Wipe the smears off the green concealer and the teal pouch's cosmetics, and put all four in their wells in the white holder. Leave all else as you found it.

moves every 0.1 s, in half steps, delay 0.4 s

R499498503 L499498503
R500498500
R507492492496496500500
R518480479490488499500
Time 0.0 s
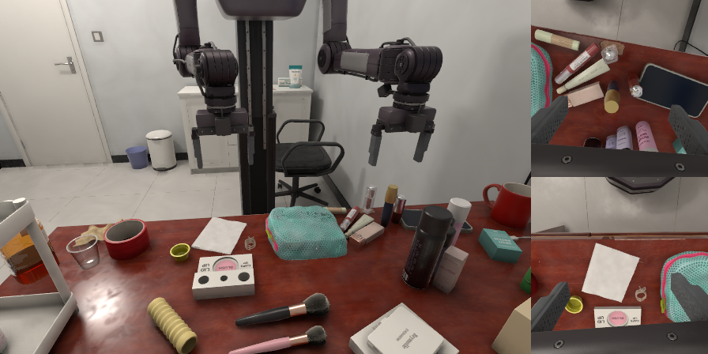C527 R477566395500600500598500518110e441512479 L579564396500600500598500518110e556510484

R531466462483480498500
R545454450478472498500
R557442443472464500500
R569428439466458501500
R579416437463450503500
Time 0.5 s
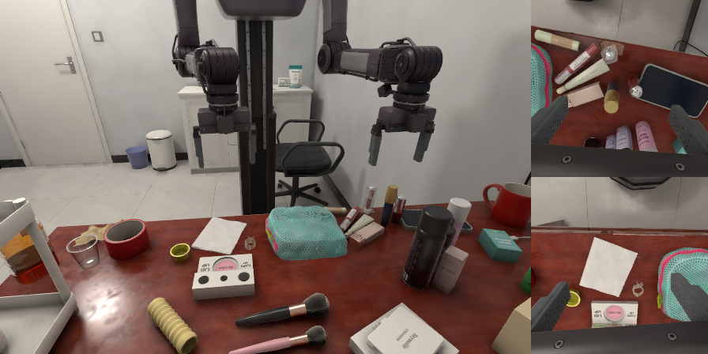C527 R478564393500600497597501522110e441512478 L579564396500600500598500518110e556510484

R589404441459444505500
R596398451457438506500
R601396464455434509500
R601398480453432515500
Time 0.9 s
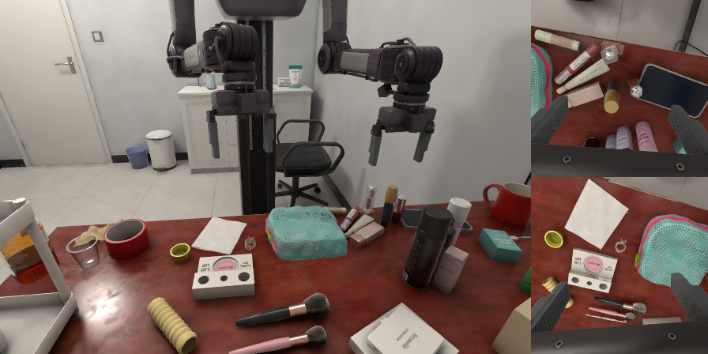C527 R491551380504597476588508547110e439511468 L579564396500600500598500518110e556510484

R597404496452428520500e485458412
R589416512452426525500e482450411
R577434523455426530500e484444418
R562454532457428533500e483440425
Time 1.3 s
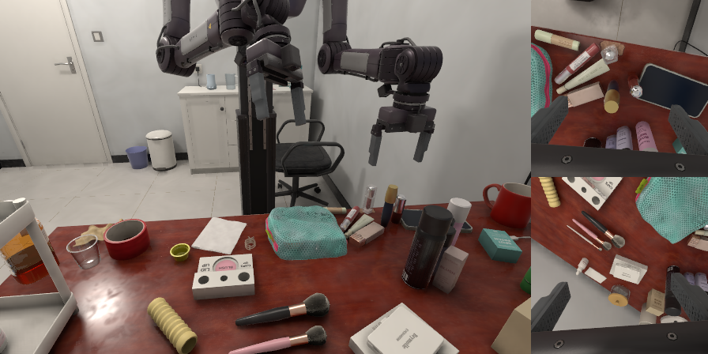C527 R512529368516585450557534575110e437507451 L579564396500600500598500518110e556510484

R544472537460430539500e480434431
R522494538463434544500e478430437
R498510533467438548500e477424442
R476524523473444550500e477424451
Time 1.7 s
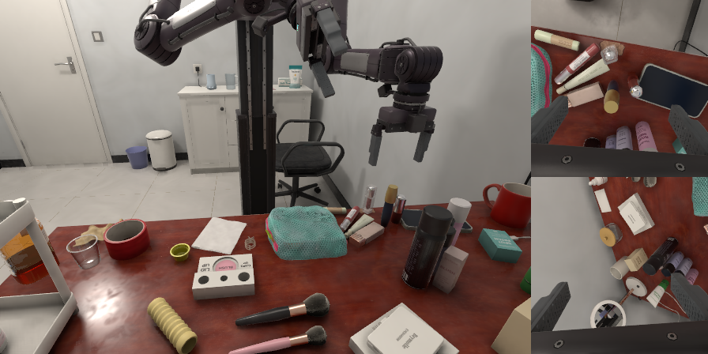C527 R531512368531571436509564576110e433496432 L579564396500600500598500518110e556510484

R458532515477450552500e477422458
R439538506481458552500e476424465
R426536498484464550500e475426473 L498498501
R416534490488468548500e476432481
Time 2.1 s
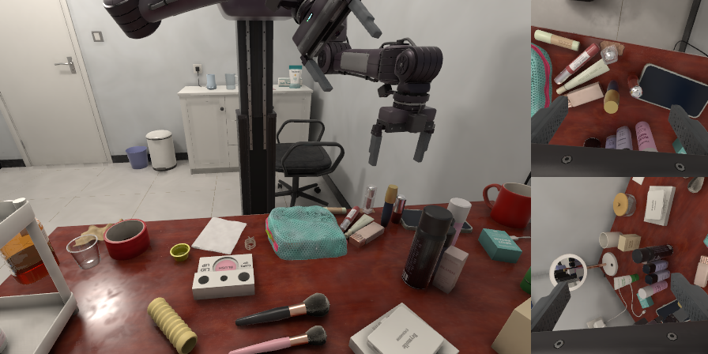C527 R539509377544564437446575538110e428480418 L579564396500600500598500518110e556510484

R412528485491474546500e479436487
R412522485494480542500e481442490
R414516486496486539500e484450493
R423512486498490533500e485460494
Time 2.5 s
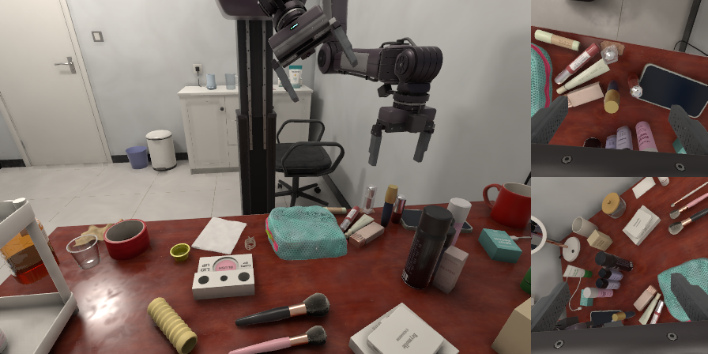C527 R526517378538571440413549504110e422463410 L579564396500600500598500518110e556510484

R434506489499492526500e487462498
R448504493500494521500e490472499
R460502495500496516500e496484500
R476500498499498510500e500490500
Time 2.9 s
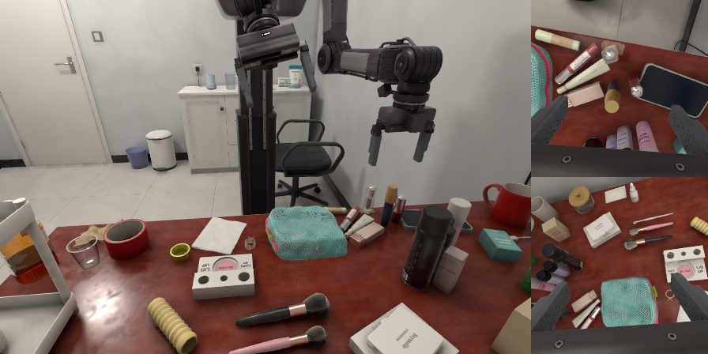C527 R507522374523578442403518486110e417450408 L579564396500600500598500518110e556510484

hold
hold
hold
hold
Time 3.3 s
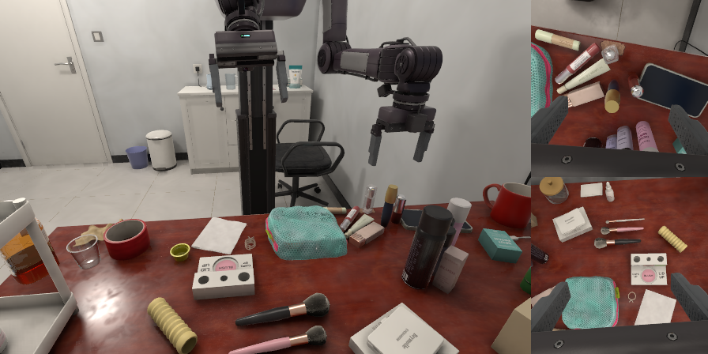C527 R494524372512581442402502481110e414444408 L579564396500600500598500518110e556510484

hold
R500498504
hold
R500496504
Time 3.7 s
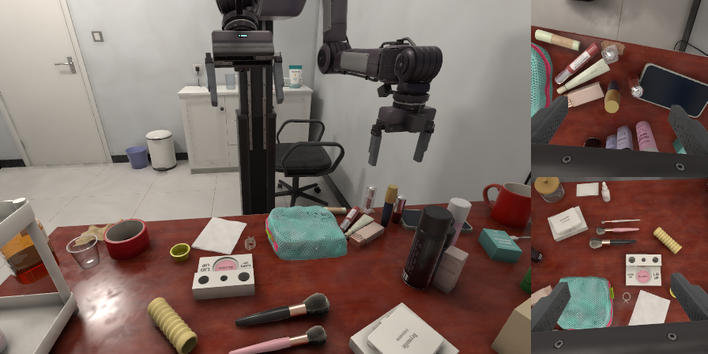C527 R493524372511581442402500481110e414443408 L579564396500600500598500518110e556510484

hold
R499498503
hold
L500498500
L501494493496504497500
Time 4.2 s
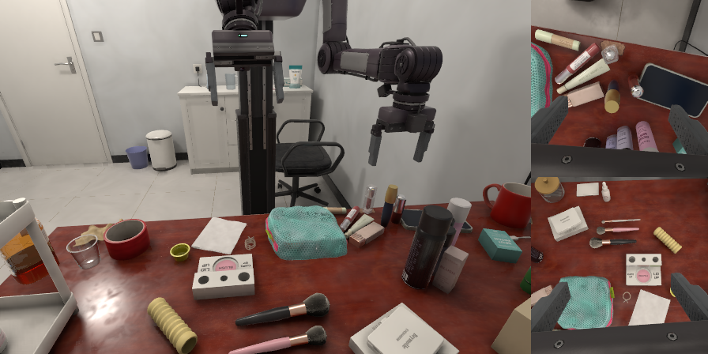C527 R493524372511581442402500481110e414443408 L579564396500600500598500518110e556510484

L500488484492508493500
L500484475490512490500
L499478466488518486500
L496472456484522484500
L491468452480526481500
L484464447479532479500
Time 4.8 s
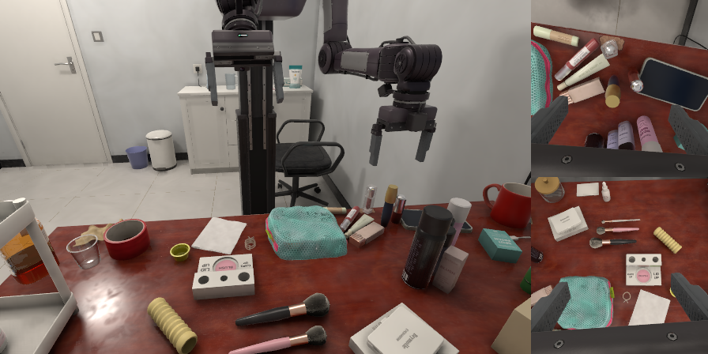C527 R493523372511581442402500481110e414443408 L579563394502600497599498515110e557510484

L474462446477538476500e536492494
L464462449475542475500e537492497
L458454450474542473500e546488497
L455438452470542471500e553482493
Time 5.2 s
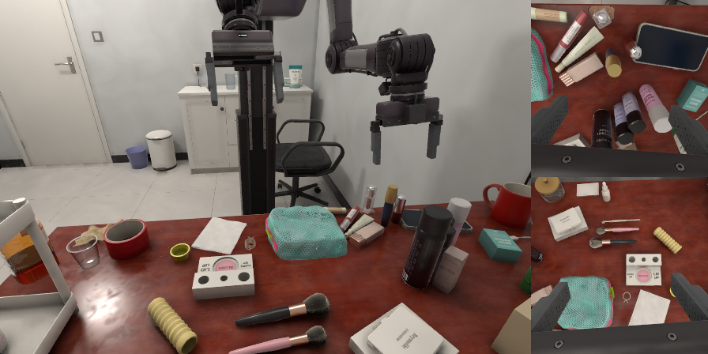C527 R493523372511581442402500481110e414443408 L578558384513598484599487500110e563509483

L449428458466544471500
L440430471466546473500
L431438491469546474500e564470499
L424452513473548476500e561468502
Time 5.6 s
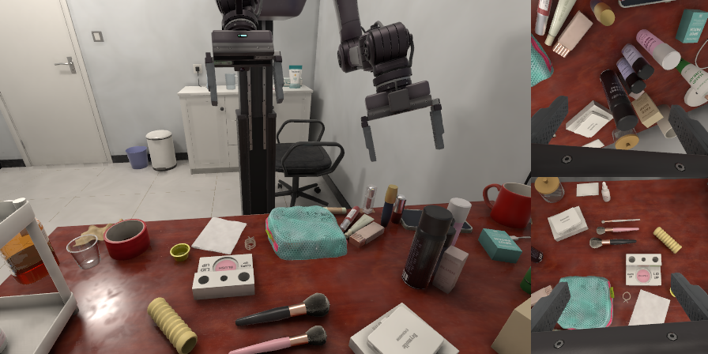C527 R493524372511581442402500481110e414443408 L571549372523589461590466474110e573507483

L422466532477548479500e563462506
L426478548480546481500e559458508
L433492565484544484500e557456512
L441504579488542486500e554454515
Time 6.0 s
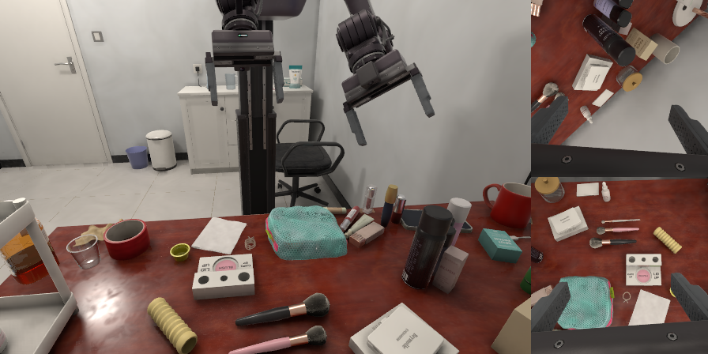C527 R493524372511581442402500481110e414443408 L557534365521571432568440458110e588501483

L453508588492538491500e551452517
L465510593496534493500e547450519
L477512593499528494500e543450519
L485510591500524496500e536452519
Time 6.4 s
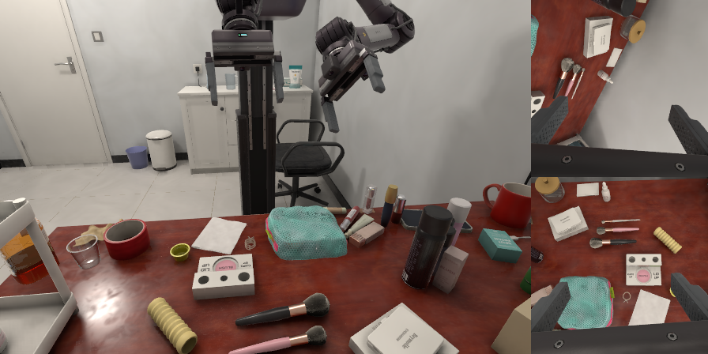C527 R493523372511581442402500481110e414443408 L541529376503557418541424449110e602491485

L492506587501520497500e531454519
L498504579502516499500e527456519
L502500570503512501500e521460518
L504498560503508501500e518466515
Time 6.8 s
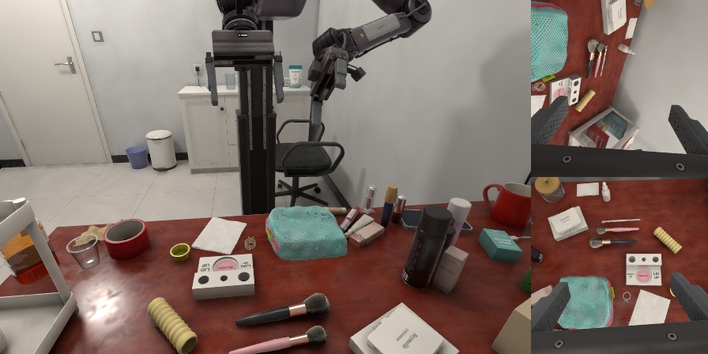C527 R493523372511581442402500481110e414443408 L534531396485554417522420444110e613480489

L505496550e514472513
L504496539500504500500e510478510
L502498529e508484509
L501498518501502502500e505488504
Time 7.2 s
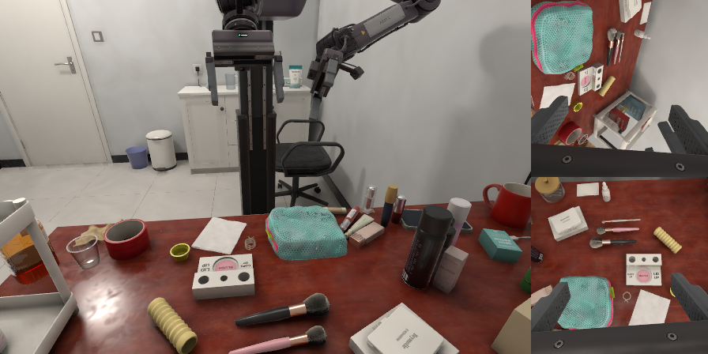C527 R493523372511581442402500481110e414443408 L534532413475555420514420441110e620470494

L499498510
hold
hold
hold
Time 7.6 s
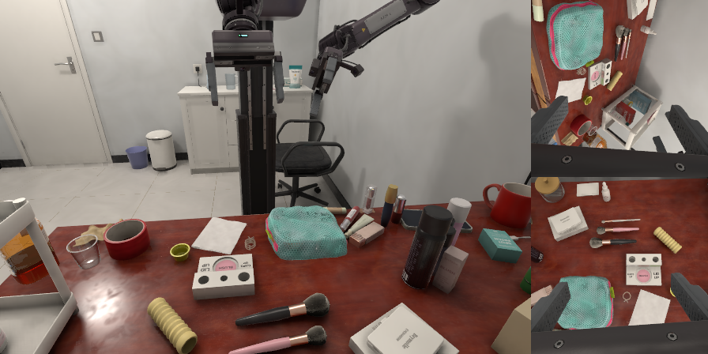C527 R494523372511581442402500481110e414443408 L535531422473555421512421440110e622465497

hold
L496498505
hold
hold
hold
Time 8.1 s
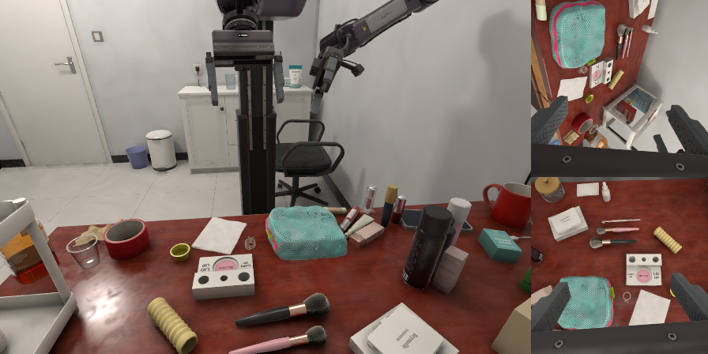C527 R494523372511581442402500481110e414443408 L536531423472556422512421440110e623464497

B503499497
B513496490
B525492481
B532489475
B531489475
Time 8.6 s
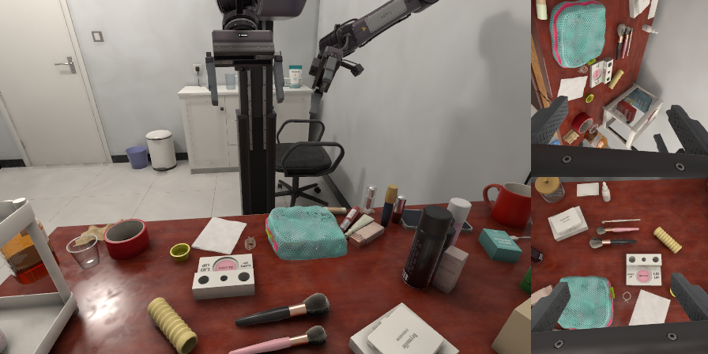C527 R494523372511581442402500481110e414443408 L535531423472556422512421440110e623464497

L495500496 B524492481
B512496491
hold
hold
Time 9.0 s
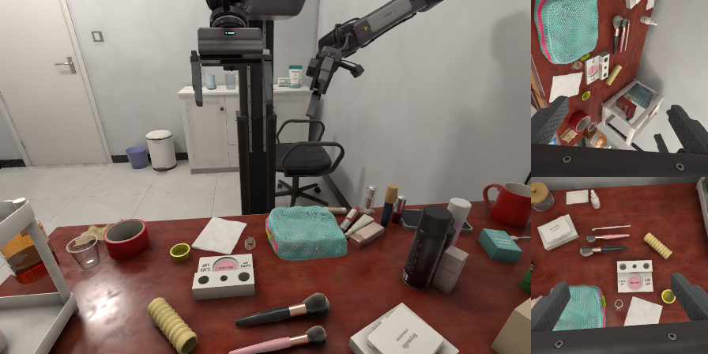C527 R486523364508581441401500486110e408443403 L530531412468555423509421439110e621464481

hold
hold
hold
hold
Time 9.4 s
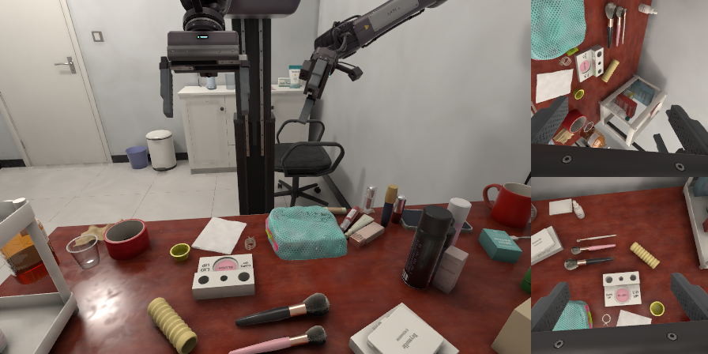C527 R478524355506581442401500489110e403443399 L524531402465556425507421438110e619464469

hold
hold
hold
hold
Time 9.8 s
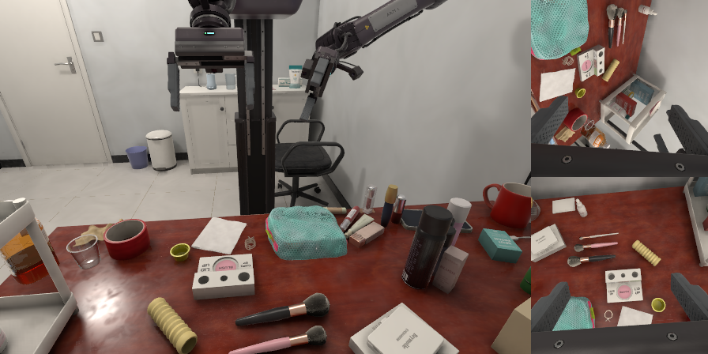C527 R480523357506581441401500489110e403443399 L526531404465555424507421439110e619464470

R498504501 L500504500
R499514498e502514499 L498512497e501512497
R497524499e502524499 L497522499e501524497
R498530501e500534500 L497530502e500534500
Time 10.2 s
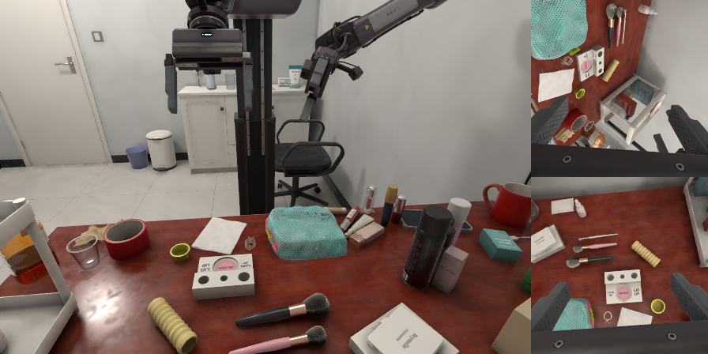C527 R479523357506581441401500489110e403443399 L525531404465556424507421439110e619464470

R499536503e500540500 L497538504e500538500
R497546504e500544500 L498546505e498544497
R497550504e502546499 L499548503e498546497
R499546503e502546499 L498546501e499544498
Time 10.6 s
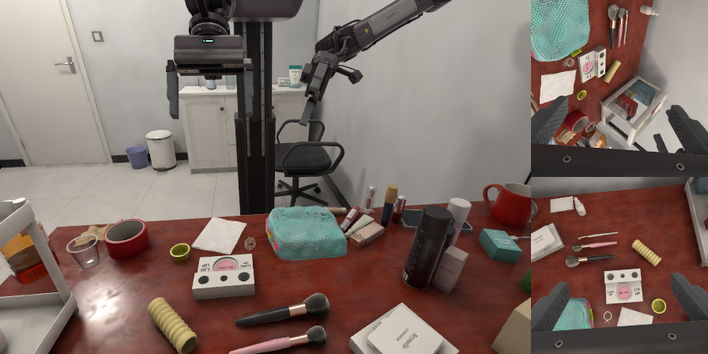C527 R479527356506581441401500489110e403446399 L525534403465556424507421439110e619467469

R499540503e502542499 L498542501e499542498
R498538501e500540500 L499538503e499540498
R498538501e500540500 L499538503e499540498
R499540503e502542499 L497540504e499542498
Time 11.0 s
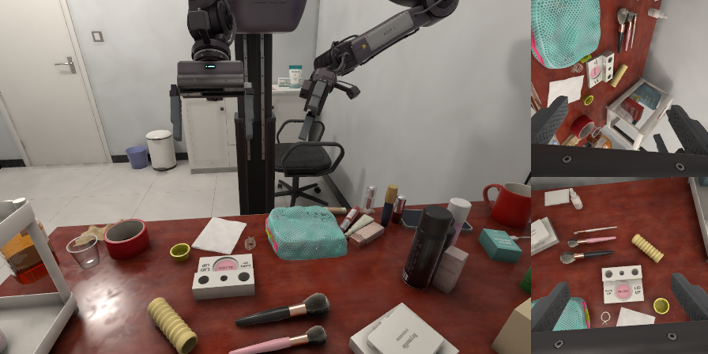C527 R479535357506581441401500489110e403456399 L525543404465556424507421439110e618477469

R499540503e502544499 L497542502e499542498
R499538503e500540500 L498538501e499540498
R498534501e500538500 L499534503e502538499
R498538501e500542500 L499540503e500540500
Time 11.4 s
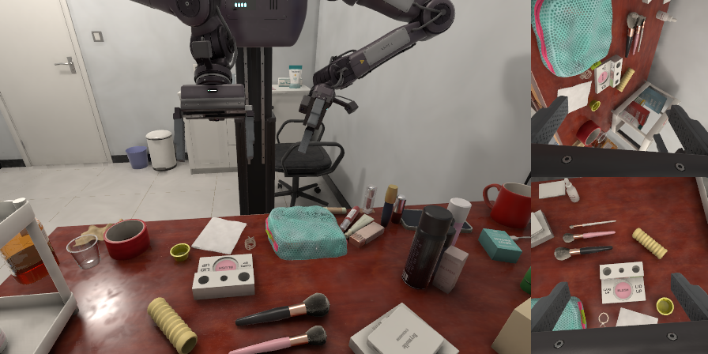C527 R479545356506581441401500489110e403465399 L525553403465556424507421439110e618486469

R499538503e502540499 L499540503e499540498
R499538503e502538499 L498536501e501538497
R499540503e500542500 L498538501e499540498
R499538503e500540500 L499538503e500540500
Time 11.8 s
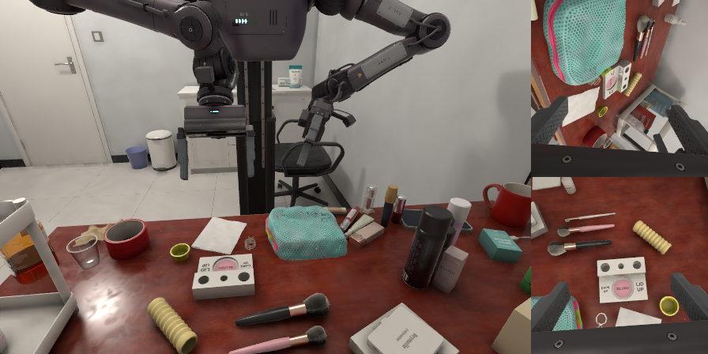C527 R479555356506581441401500489110e403474399 L525563403465556424507421439110e618495469

R498538501e500540500 L499540503e500540500
R498536501e500540500 L499538503e499540498
R498538501e500540500 L498538501e499540498
R499536503e502538499 L498536501e499538498
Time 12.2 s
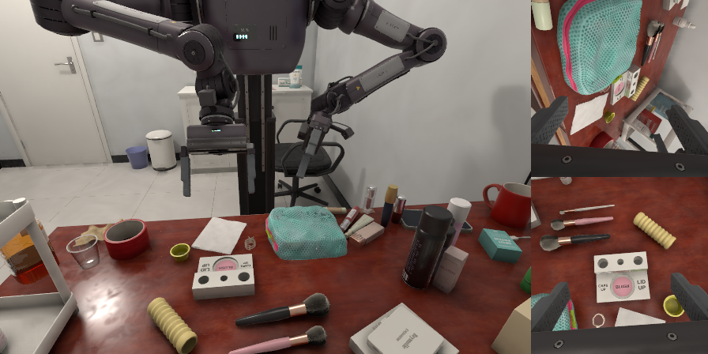C527 R479565357506581441401500489110e403483399 L525572403465556424507421439110e618504469

R499530503e502534499 L497528504e502534499
R499518503e502528499 L499518503e503526501
L499508503
R498500501
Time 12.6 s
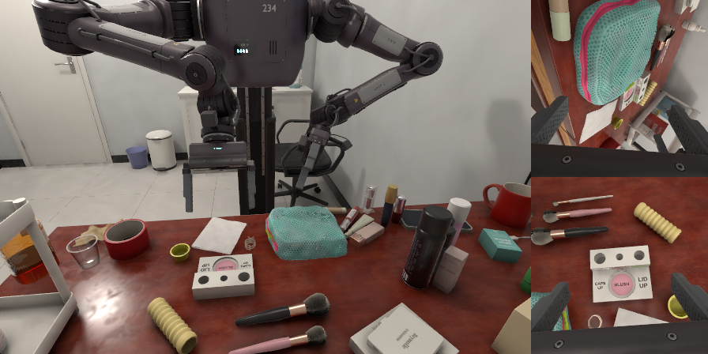C527 R479572356506581441401500489110e403492399 L525580404465556424507421439110e618513469

hold
hold
hold
L498500501500500500460
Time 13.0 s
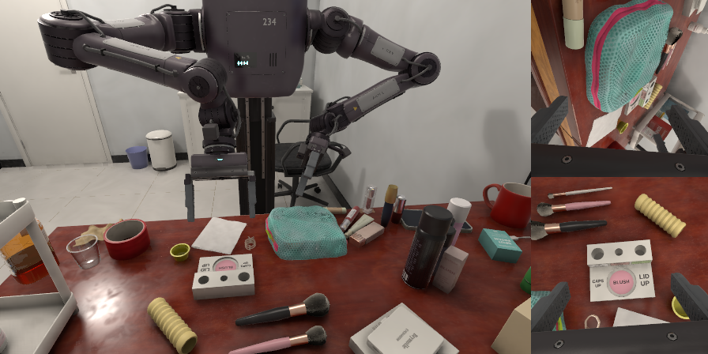C527 R479578357506581441401500489110e403498399 L525585404465556424507421439110e619519470

L498500501500500500460
L498500501500500500460
hold
L499500503500500500460
L499498503500500500466
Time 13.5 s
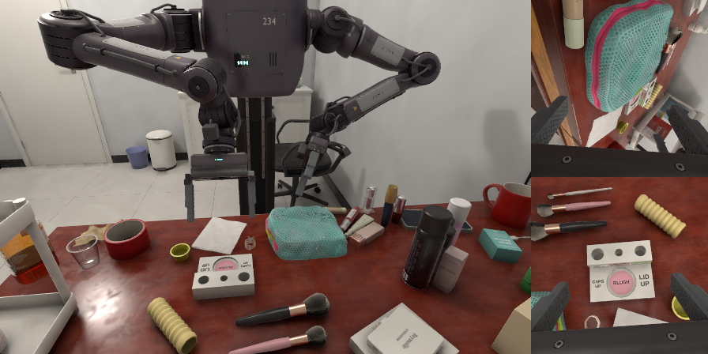C527 R479578356506581441401500489110e403498399 L525585403465556424507421439110e619519470

hold
hold
L498500501
L497512495
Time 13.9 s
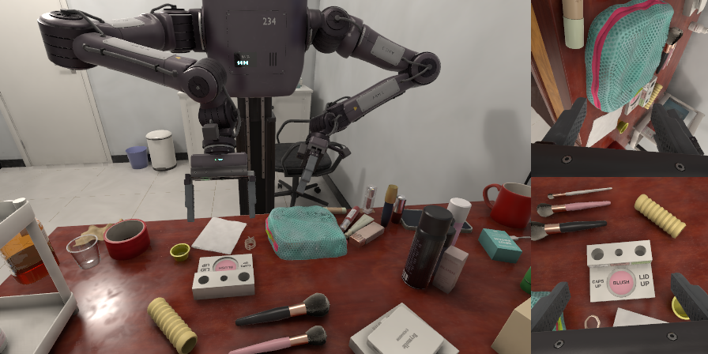C527 R479578356506581441401500489110e403498399 L525586403465556425507421439063e619519470

L495528487499500498500
L492534482
L492534482
L492526482
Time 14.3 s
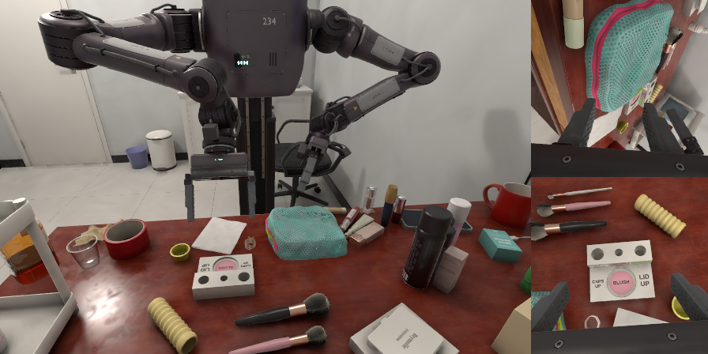C527 R479578356506581441401500489110e403498399 L525586403465556425507421439051e619519470

L489520481
L488516479
L489514481
L495510487
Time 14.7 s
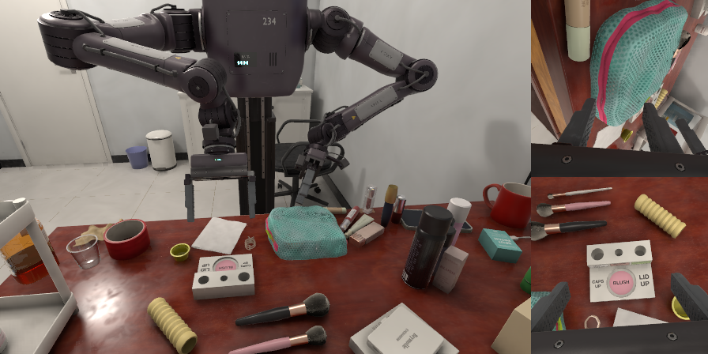C527 R479578356506581441401500489110e403498399 L524593399466556424507421439051e616523467

L497504495
hold
L499498503500500500460
L499498503500500500460
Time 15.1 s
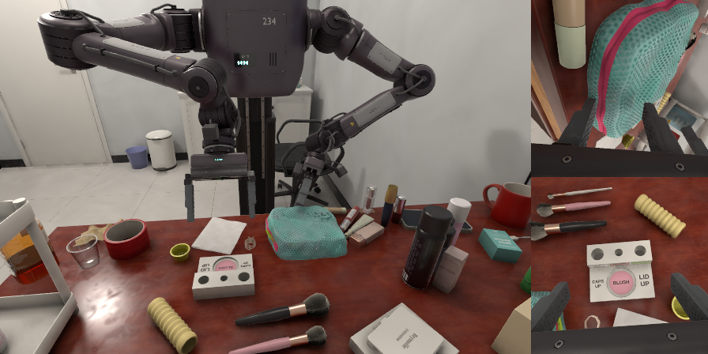C527 R479578356506581441401500489110e403498399 L522597395466556424507421439051e614527463

L498500501500500500460
L498500501500500500460
L498498501499500498490
L499498503499500498492
L499500503500500500495
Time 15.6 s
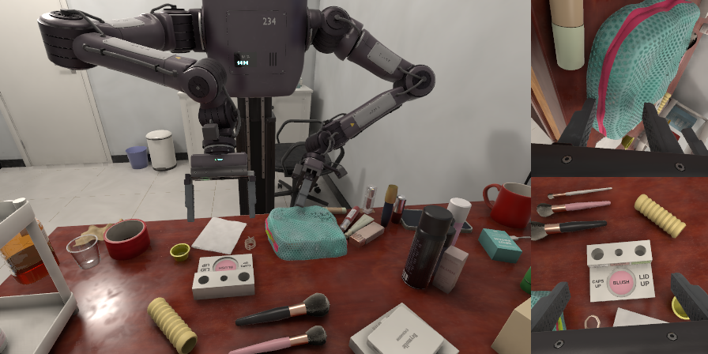C527 R479578356506581441401500489110e403498399 L522597394466556424507421439045e614527463

hold
hold
hold
hold
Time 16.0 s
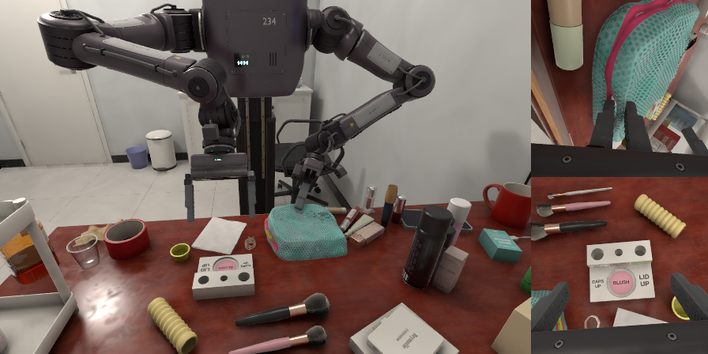C527 R479578356506581441401500489110e403498399 L522597394466556424506421439007e613528463

hold
L499470494513500502500
L499440487525500504500
L500432479528500505500e527430478
L501438474527500503500e520432461
L505442468527500503500e507442450
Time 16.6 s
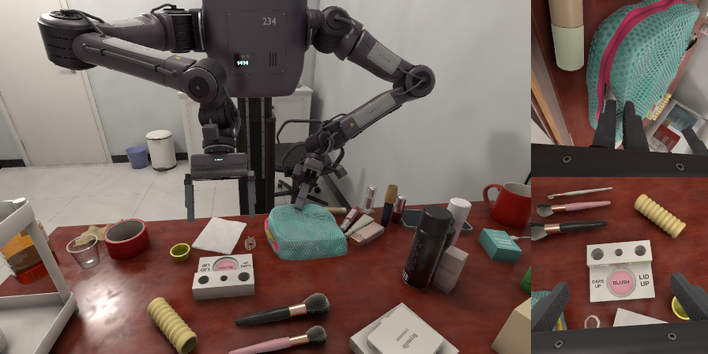C527 R479578356506581441401500489110e403498399 L521597394466557426506422437007e613528463

L506448462527500503500e495458446
L508450452529500502500
R500498504 L507456448531500503500
R523502517 L507462443531500503500
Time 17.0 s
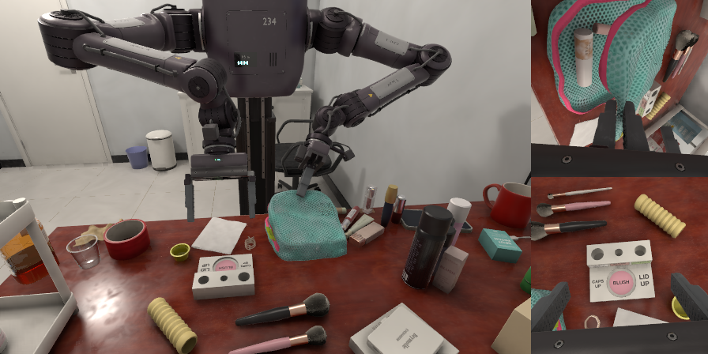C527 R479578356506581441401500489110e403498399 L522583388464570438509436423007e618514458

R556506538 L507468439530500504500
R573508548 L509478435530500504500
R578508550e598500470 L510486432529500502500
R579508552e615470472 L508494432527500503500
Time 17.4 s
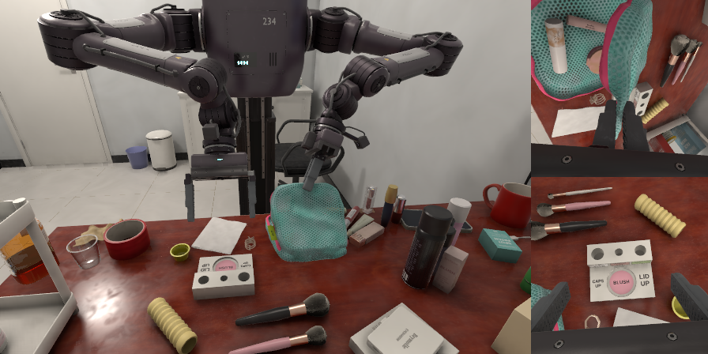C527 R479578357506581441401500489110e403498399 L523573378462579452510452413007e616507446

R577506551500500500500e620458481 L506502433524500502500
R574506550e621456499 L507512434520500503500
R574506550e623456507 L507520434514500501500
R577508551e620458522 L508530433509500500500
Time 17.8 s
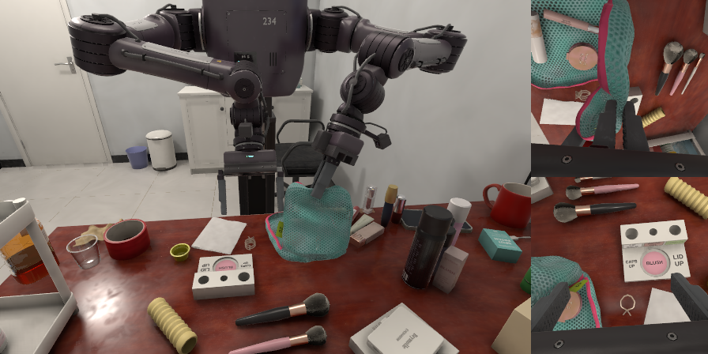C527 R496580367506581441401500489110e420500393 L526568361460588474511476403007e608504432

R574508550e602482527 L508534436
R550504536e564500519 L506526458
R519500517 L500512484
hold
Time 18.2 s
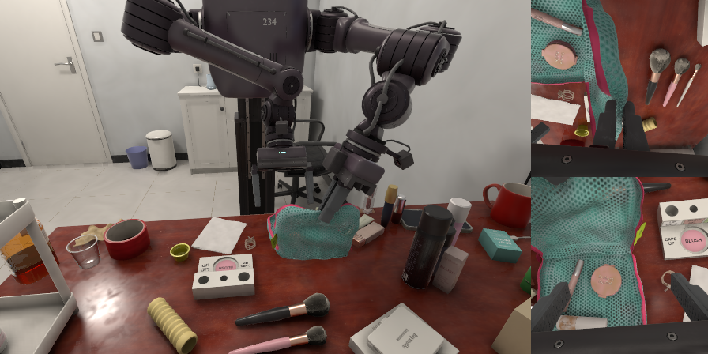C527 R514582377506581441401500489110e448490391 L527572346458590487511491401007e596503419

hold
hold
L501498502
R498500501 L501498502
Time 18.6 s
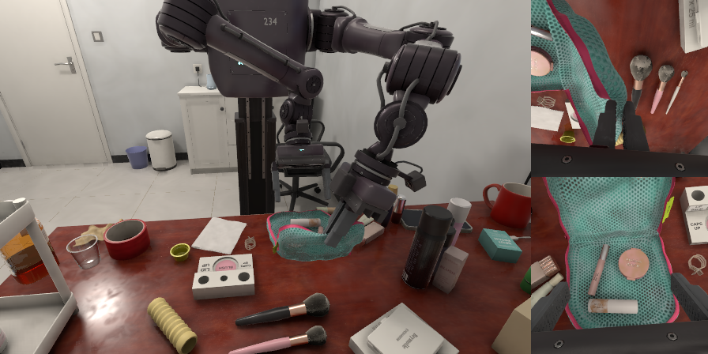C527 R523583383506581442401500490110e464488395 L528577338458590488511492401007e588503413

R496500500 L501498502
hold
L498498501
R498498501
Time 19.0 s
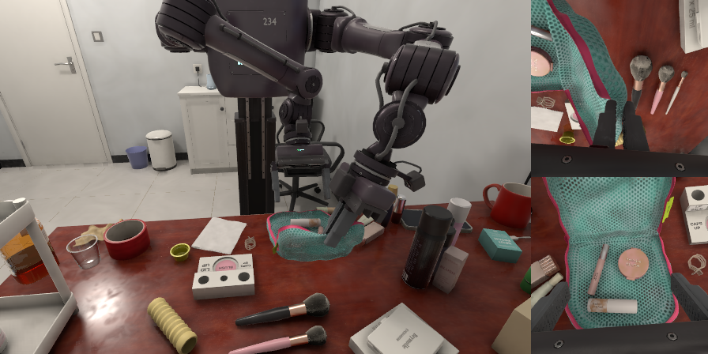C527 R523583383506581442401500489110e464488395 L528577338459590488511491401007e588503414

hold
hold
hold
hold
hold
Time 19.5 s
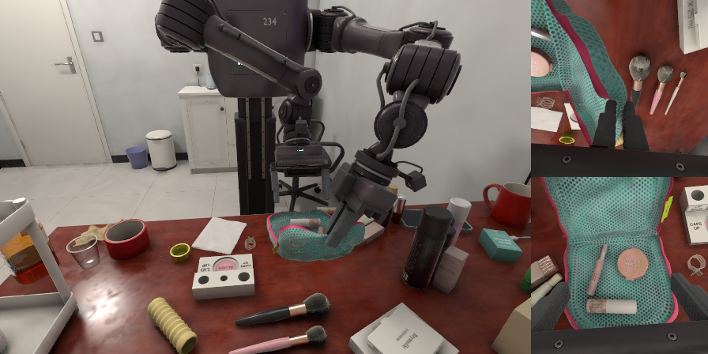C527 R523583383506581442401500489110e463488395 L528577338459590488511491401007e588503414

R521520481527512503460
R545538461552524503460
R547538457556538498460
R540530469545546495500
R522516486525532495500
R505502497508512498460
R497496502499502498460
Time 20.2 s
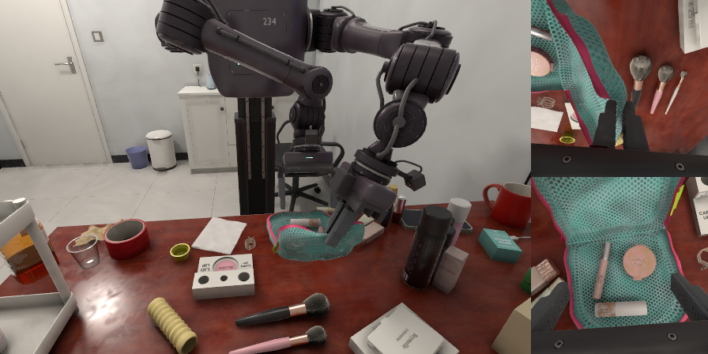C527 R528588378500591458400499499110e463492395 L528576338459590487511491401007e588503414

R496498500499500498460
R497498499500500500468
hold
hold
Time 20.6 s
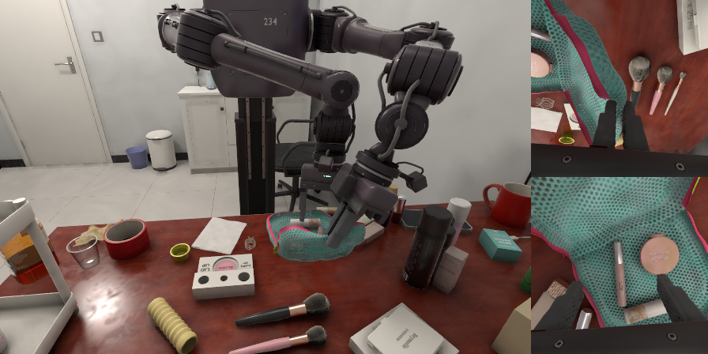C527 R534592374495598480402499521073e469498398 L529577338459590488511491401007e588503414

hold
hold
hold
hold
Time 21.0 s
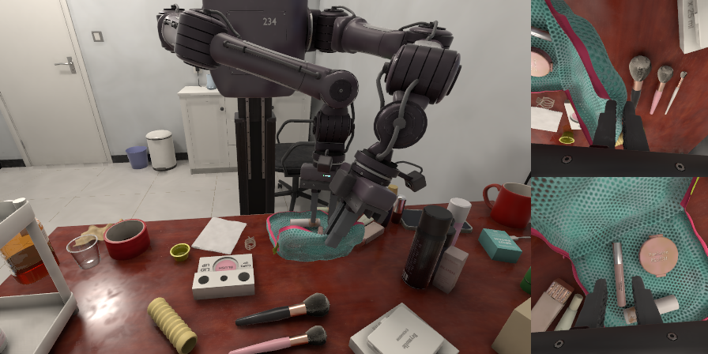C527 R533592373495598480402500522026e469498398 L528577338459590488511491401007e588503414

R497498502
R495498503
hold
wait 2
R500526500
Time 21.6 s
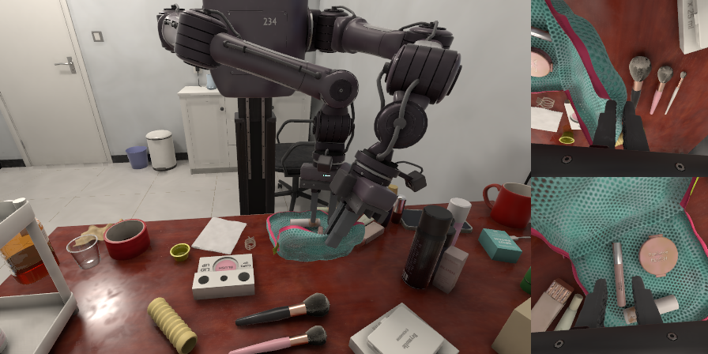C527 R533592374495598480402500522026e469498398 L528577338459590488511491401007e588503414

R501552497499500498500
R501548497
R500532500
R497526504
R497522502
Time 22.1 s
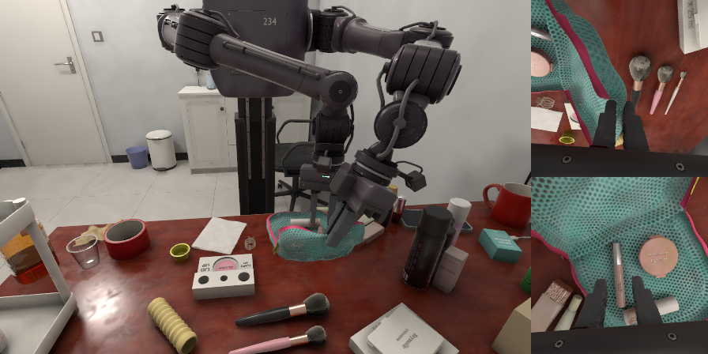C527 R533594373495598480402500522026e469499398 L528577338459590488511491401007e588503414

R497512502
hold
hold
R498498501500500500474
